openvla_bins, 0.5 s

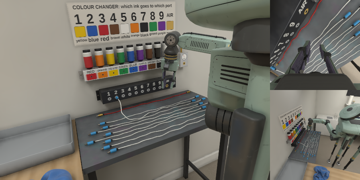R 181 -28 878, 0 88 47, 90 20 -38, 30. Base. Camera 416, -8 -94 -33

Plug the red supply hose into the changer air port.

199 118 190 135 184 160 63 128 128 128
